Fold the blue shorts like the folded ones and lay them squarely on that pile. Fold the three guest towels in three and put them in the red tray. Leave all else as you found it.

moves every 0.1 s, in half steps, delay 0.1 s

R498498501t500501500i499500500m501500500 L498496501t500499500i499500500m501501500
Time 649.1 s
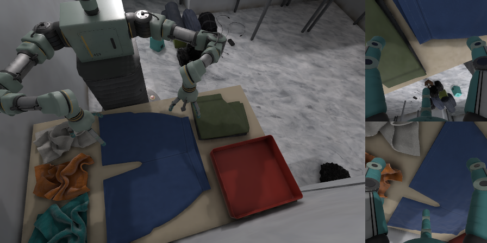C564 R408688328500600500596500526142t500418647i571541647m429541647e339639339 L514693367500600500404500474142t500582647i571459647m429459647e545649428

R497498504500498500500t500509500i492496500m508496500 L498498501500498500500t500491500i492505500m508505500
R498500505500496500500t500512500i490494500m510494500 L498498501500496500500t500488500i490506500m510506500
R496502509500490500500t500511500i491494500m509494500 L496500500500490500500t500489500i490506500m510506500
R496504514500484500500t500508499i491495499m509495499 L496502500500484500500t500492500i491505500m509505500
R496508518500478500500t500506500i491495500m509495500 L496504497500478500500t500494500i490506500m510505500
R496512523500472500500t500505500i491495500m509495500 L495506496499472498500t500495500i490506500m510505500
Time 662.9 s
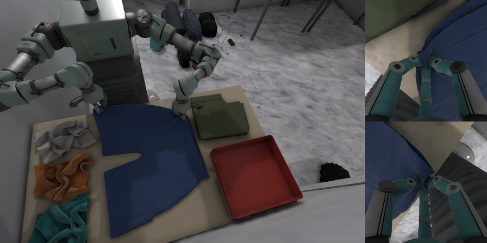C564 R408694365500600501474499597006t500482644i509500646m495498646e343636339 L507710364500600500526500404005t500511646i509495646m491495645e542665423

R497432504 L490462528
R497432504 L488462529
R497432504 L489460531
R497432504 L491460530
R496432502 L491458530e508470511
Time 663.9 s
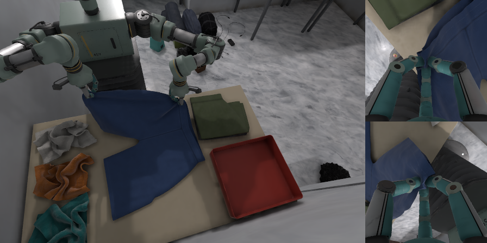C564 R407664365500600501474499597006t500482644i509500646m495498646e341616344 L504692375501600500526500404005t500511646i509495646m491495645e545654428

R497434504 L493442520
R496436505e500474512 L493442520e502458504
R496444505e499464519 L493448517e502460504
R496452502e498466517 L494454515
R496464502 L494466510
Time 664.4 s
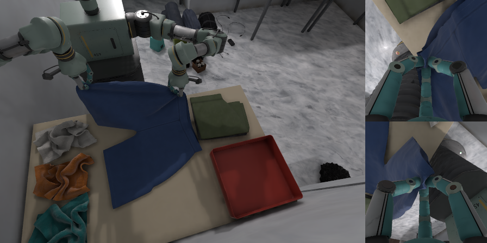C564 R407651366500600501474499597006t500482644i509500646m495498646e341607348 L503680379501600500526500404005t500511646i509495646m491495645e545646429

R496476502 L497478506
L497488504
hold
hold
hold
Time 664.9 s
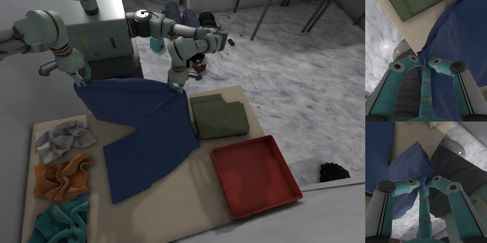C564 R407647366500600501474499597006t500482644i509500646m495498646e341603350 L502677380500600501526500404005t500511646i509495646m491495645e545643429

hold
hold
hold
hold
hold
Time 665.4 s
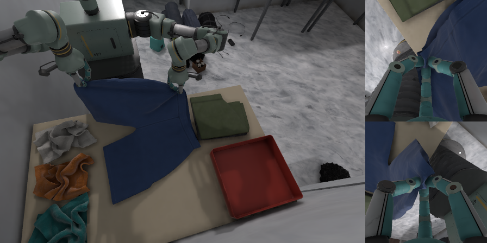C564 R407647366500600501474499597006t500482644i509500646m495498646e341603350 L502677380500600500526500404005t500511646i509495646m491495645e545643429

hold
hold
hold
R497488504 L497490504
R497476504 L494482506
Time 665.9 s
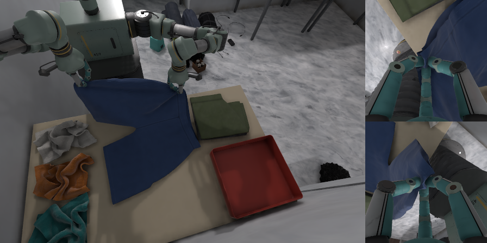C564 R407647366499600501474499597006t500482644i509500646m495498646e341603350 L502677380500600501526500404005t500511646i509495646m491495645e545643429

R496458505 L490470507
R494444506 L489460508498500501500e498470501
R494436506497500499500 L487452509
R495432507 L488450511
R497432506 L486450512
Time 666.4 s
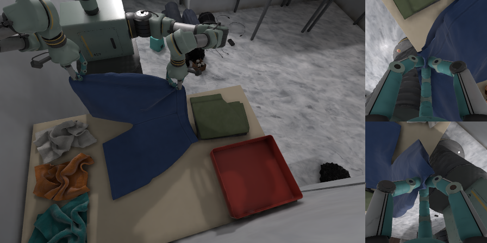C564 R407638366500600501474499597006t500482644i509500646m495498646e341598354 L501671381500600500526500404005t500511646i509495646m491495645e545638429

R497436506 L487454509e493458499
R496448505 L489462508e493464499
R495462503 L492472507
R495476503 L493482504
R496488502
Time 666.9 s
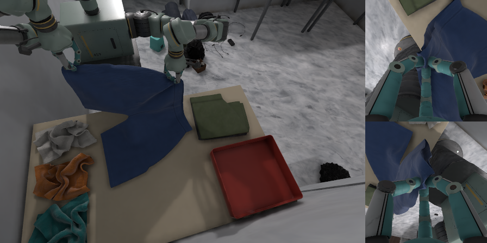C564 R407625367500600500474500596006t500482644i509500646m495498646e341590360 L499662383500600500526500404005t500511646i509495646m491495645e544631429

hold
hold
hold
hold
hold
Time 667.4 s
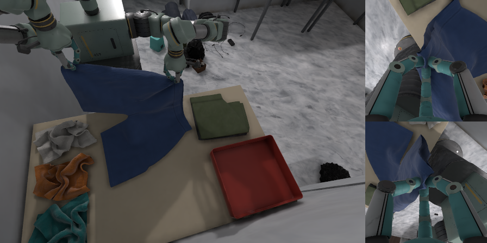C564 R407625367500600500474500597006t500482644i509500646m495498646e341589360 L499661383500600500526500404005t500511646i509495646m491495645e544630429

hold
hold
hold
hold
hold
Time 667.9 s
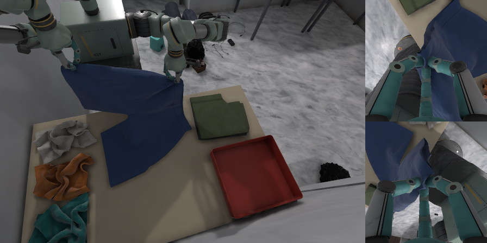C564 R407625367500600500474500597006t500482644i509500646m495498646e341589360 L499661383500600500526500404005t500511646i509495646m491495645e544630429

hold
hold
R497502499 L497500504
R498508496 L497506506
R499518494 L495514512
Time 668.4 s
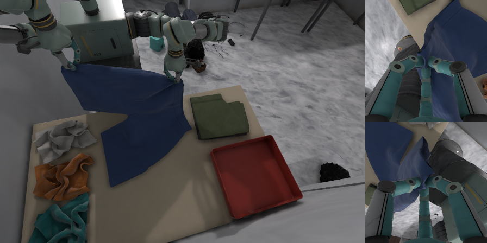C564 R407625367500600500474500596006t500482644i509500646m495498646e341589360 L499662383500600500526500404005t500511646i509495646m491495645e544630429

R500526488 L494522515
R502536483 L494532519
R504544477 L494538522
R505550472 L494542522
R506550469 L494542519
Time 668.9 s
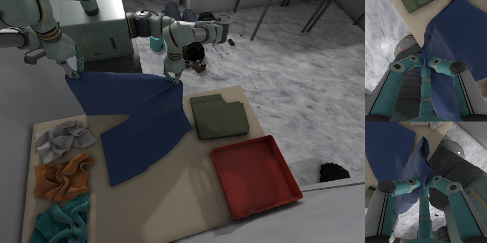C564 R408633363500600500474500597006t500482644i509500646m495498646e341593357 L498668387500600500526500404005t500511646i509495646m491495645e545635431

R507550467499500498500 L494540515
R507548467 L495536512
R506546465 L498532508
R508544464 L498528505
R508540461497498499500 L500524500
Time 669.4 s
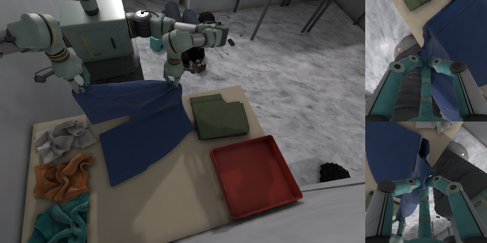C564 R410644355500600500474500596006t500482644i509500646m495498646e342601352 L498677389500600500526500404005t500511646i509495646m491495645e547641434

R510538460 L502520495
R511536458 L505518488
R512534455497498499500 L506518485
R513532452 L507516480
R514532451496498500500 L508514477
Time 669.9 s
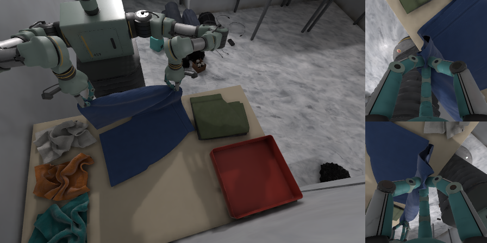C564 R413653345501600499472501596006t500482644i509500646m495498646e343607348 L499683387500600500527500404005t500511646i509495646m491495645e547644434

R516530450 L510512472
R515530448 L510512472
R515530448496498497500 L509512470
R513530449 L509512470
R514530451495498498500 L510512472
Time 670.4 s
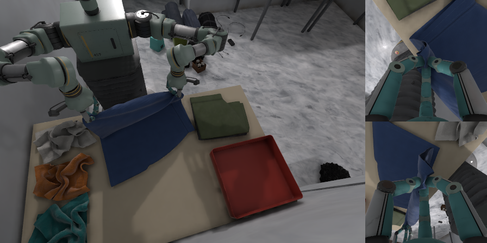C564 R417661334501600497471503596006t500482644i509500646m495498646e347611346 L501686380500600500526500404005t500511646i509495646m491495645e546645431

R514530451 L510514472
R514534454 L509516475
R514536454497498499500 L508516477
R512536455 L507516480
R511536458496498497500 L506516481
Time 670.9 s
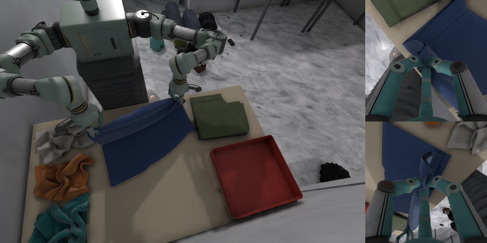C564 R421669322501600495470505595006t500482644i509500646m495498646e352616343 L504690374500600500526500404005t500511646i509495646m491495645e545647429

R512538459 L506516481
R512540459495498498500 L507516483
R511540458 L507518483
R511540458 L505518484
R510542460496500500500 L505518484
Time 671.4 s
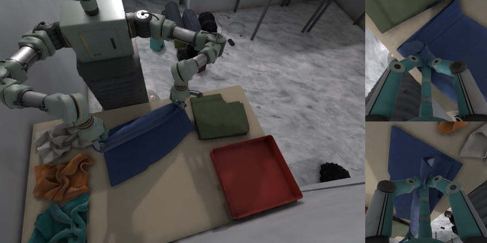C564 R424678313502600493469507595006t500482644i509500646m495498646e356622341 L505695369500600500526500404005t500511646i509495646m491495645e545649427

R510542460 L505518484
R510544460496498500500 L506520485
R510544460 L506520485
R508544461497498499500 L506520485
R508542464496500497500 L504518486
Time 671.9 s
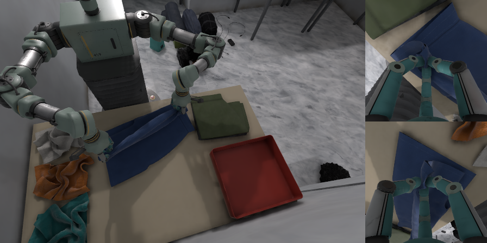C564 R428689304502600492468509594006t500482644i509500646m495498646e362629340 L507700365500600500526500404005t500511646i509495646m491495645e544651425

R507536467495500498500 L503516489
R504530473 L502512492
R501520481 L503508496
R500512488 L502504499
hold
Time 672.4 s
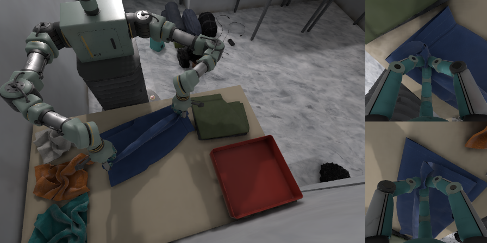C564 R430697297503599490467510594006t500482644i509500646m495498646e366635339 L508703362500600500526500404005t500511646i508495646m490496645e543653423

R495500496
hold
hold
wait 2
R495496498 L499498503504500500500
R497500495498500501500 L500500500507498501500
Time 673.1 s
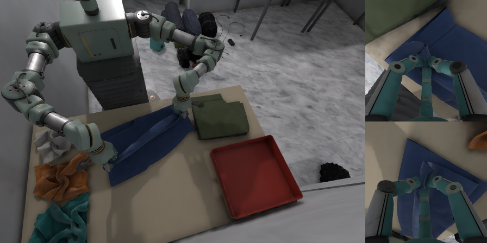C564 R430697297503599490467511594006t500482644i509500646m495498646e367636339 L508704362500600499526500404005t500511646i508495646m490496645e543653423

R500504491498498501500 L502502495513498502500
R504510486 L503506489517496502500
R506514481500498500500 L505508484523494504500
R508518477500498500500 L505510479526492506500
R508522477498496501500 L505510479529492507500
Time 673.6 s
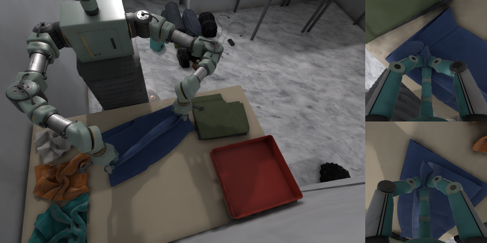C564 R431699295503599490466511593006t500482644i509500646m495498646e370637340 L508705360498600509528510405005t500511646i509495646m490496645e541653418

R509524479498496501500 L505512479531492506500
R509524479498496501500 L505512479531494506500
R508524482 L503512480531494506500
R507526483498498501500 L504514482530494504500
R507526483497498499500 L505514484527494504500
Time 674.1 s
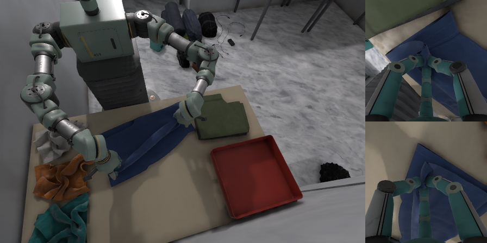C564 R434706289503599490463510592006t500482644i509500646m495498646e378642341 L509709355491594532532533411005t500511646i509495646m491495645e533651405

R506528485497498499500 L503516485527494504500
R506528485497498499500 L504516486527496504500
R503526489 L502514487524496503500
R502524492 L501510490520496503500
R500516496497500499500 L502506495513498502500
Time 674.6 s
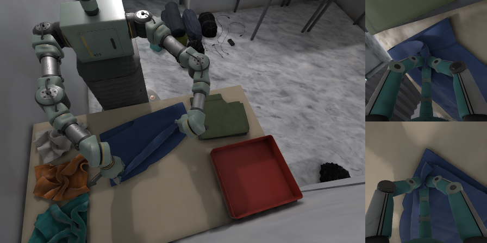C564 R436712285503599489461511591006t500482644i509500646m495498646e385648343 L511713352487585551535552422005t500510646i509495646m491495645e523650392

R497508499 L501502497507500501500
R496502502 L498498501504500500500
R495498503498500501500
L497498504
hold
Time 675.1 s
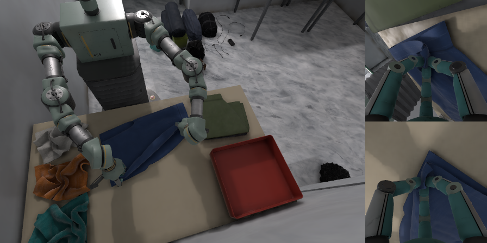C564 R437715284503599488461512591006t500482644i509500646m495498646e388650344 L511714351485581556535557426005t500510646i509495646m491495645e517651388

hold
Rt500520489i468486474m532486472 Lt500476484i470517474m528516477
Rt500512493i478493484m521493483 Lt500487490i480511484m518510486
Rt500495500i502506497m495508497 Lt500508498i503498496m497497497
Rt500484502i519516500m477518500 Lt500522500i520488500m481488501
Rt500481503i523517501m474519501 Lt500525501i523485501m477485502
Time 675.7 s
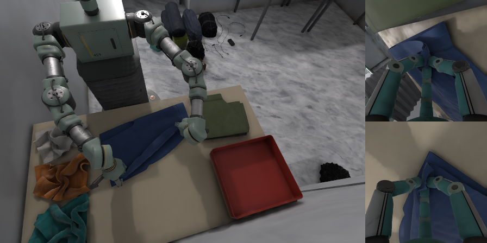C564 R437715284503599488461512591009t500481644i510503644m493501645e388650344 L511714351485581556535557426009t500514644i510495644m489495643e517651387

Rt500484502i523515502m475516501 Lt500521502i523486502m476485503
R498498508t500494501i511507501m489507501 Lt500508501i511494501m489493501
Ri503502500 Li503499501m498499501
Ri499499500 Li499501500
Rt500504499i494496499m506497499 Lt500499500i498501500
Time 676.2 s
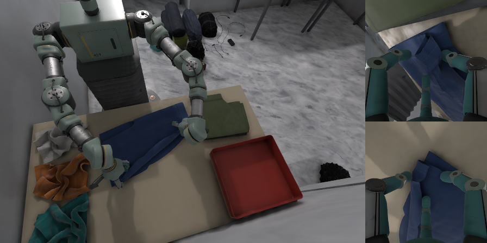C564 R437715284503599488461512591057t500464647i532519646m468518647e388650344 L511714351485581556535557426059t500536647i532481647m468481647e517651388

Rt500501500i499499500m501499500 Lm501501500
hold
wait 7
R494496506
R493496508 L496498505
R491496509 L495498507
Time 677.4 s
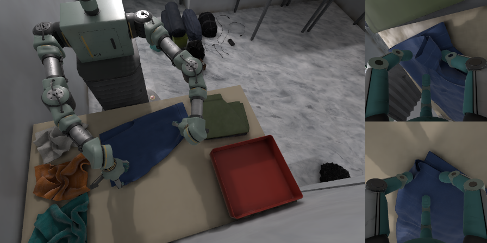C564 R437715284503599488461512591054t500465647i530517646m470517647e388650344 L511714351485581556535557426056t500536647i531482646m469482647e517651388

R493496508
hold
hold
R498496501499500498500t500498500i502501501m498501500 L499494498498500501500t500501500i502499500m499499500
R500494496496500497500t500492500i507504501m493504500 L500492491497500499500t500507500i506496500m494496500
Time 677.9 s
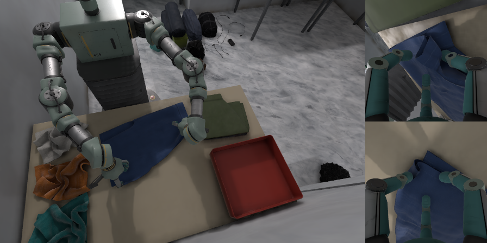C564 R437715284503599488461512591054t500465647i530517646m470517647e386649343 L511714351485581556535557426056t500536647i531482646m469482647e518651388

R503488489494500497500i507504500 L503486480495500498500
R507482483489500497500 L504480470492500498500
R508472482486500496500 L507472462487500498500
R508466486484500495500 L507464458484500495500
R504452498 L501454456478500494500i501500500
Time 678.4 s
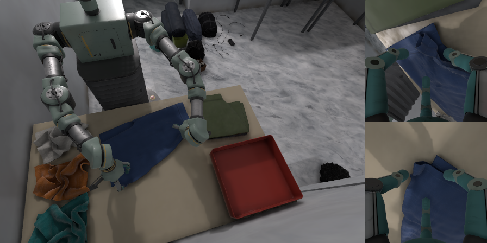C564 R439712280505598481461519590069t500457647i537521646m463521647e388649344 L513711345486585551535553423069t500543647i536479646m463479647e514649385

R500442512497500499500 L490444457473500492500
R496432525504500500500 L478438460471500493500
R495434537508500502500 L470438462470500491500
R491446541508500502500 L466450466473500492500
R492464543508500502500 L463464470476500493500
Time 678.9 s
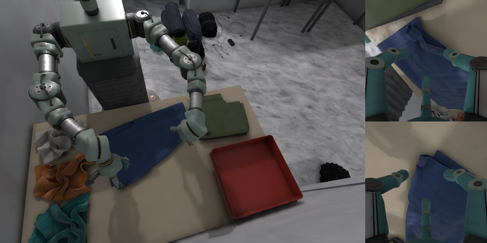C564 R439699283505598481461520590070t500457647i537522646m463521647e384641343 L510699334491594533538534414070t500543647i537479646m463479647e515642386

R492480543507500501500 L465482473482498496500
R495492546507500501500 L468492474487498498500
R498496547 L469498476492500498500e476512481
R500498550505498502500 L469496476492500498500e474512478
R501496552 L470496478494500497500
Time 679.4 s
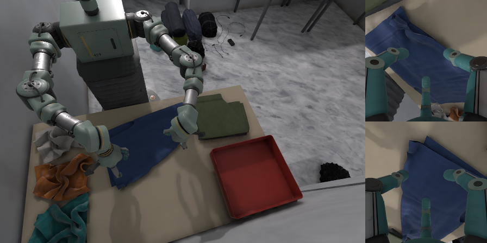C564 R439696293504599485461515591070t500457647i537522646m463521647e378636342 L503696327494597522539522411070t500543647i537479646m463478647e514641386

R503498555505500502500e487506498 L471496480494500497500
R504498557505500502500 L471498480495500498500
R505500559505500502500 L469500481493500499500
R507500560 L471500480493498499500
R509498563504500500500 L471500480492498498500
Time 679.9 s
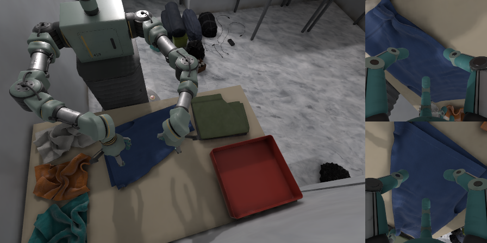C564 R440696305503599489460512591070t500457647i537522646m463521647e374635341 L497696322495598517540517410070t500543647i537479646m463478647e510642382

R510500568505500502500 L469498481492500498500
R510500569505500502500 L470500482492500498500
R511502571505498502500 L471500484492500498500
R512502573505498502500 L471500484
R514502576 L471502484495500498500
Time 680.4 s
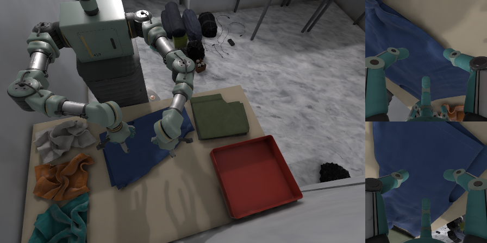C564 R443697320502600492460508591070t500457647i537522646m463521647e373634341 L491697317497599511540511409070t500543647i537479646m463478647e507643380

R516502580505500502500 L472502486494500497500
R517504582505500502500 L471504488492498498500
R519504585505500502500 L471504488492500498500
R518506588504500500500 L471506488493500499500
R519506590504500500500 L472506490493500499500
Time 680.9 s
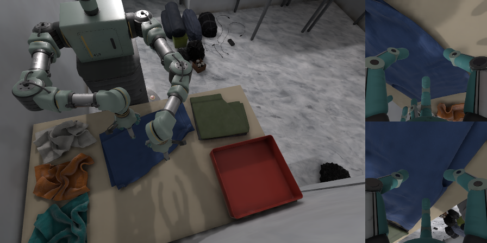C564 R447698338501600496460505591070t500457647i537522646m463521647e376635341 L485698313498600506541506409070t500543647i537479646m463478647e504644378

R520506591505500502500 L472506490492500498500
R522506591505498502500 L471506493
R519508581 L475506496495500498500
R514506568504500500500 L480506497495498498500
R511504549 L486504499
